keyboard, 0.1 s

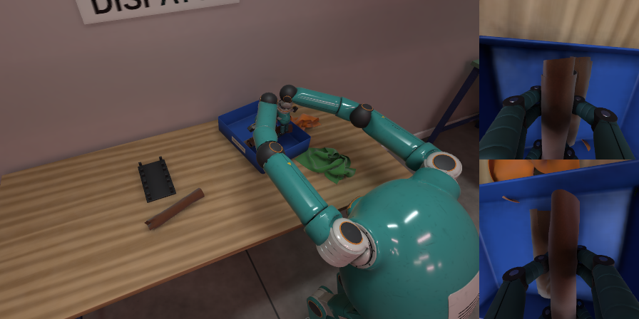R 182 897 1043, -9 98 16, 56 18 -81, 9, tips 0 -13 146, 12 12 147, -12 15 148. L 98 898 986, -9 99 14, -56 -17 81, 11, tips 0 14 146, 12 -14 147, -12 -14 147. Base. Camera 977, 1 72 69, 100 -1 0

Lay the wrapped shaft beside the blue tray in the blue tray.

R> f4 x9 L> f5 x11
